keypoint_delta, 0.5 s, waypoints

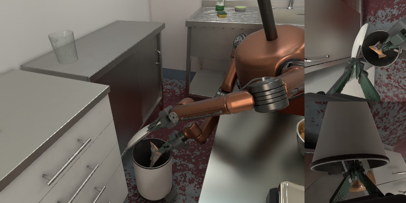R -26 977 885, -80 58 -12, 24 13 -96, 2. L -44 742 856, -61 71 35, 51 69 -51, 5. Camera 1316, -3 56 83, 100 6 0

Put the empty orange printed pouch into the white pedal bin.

R499500500492497540511507462 L501500499495494505501500499
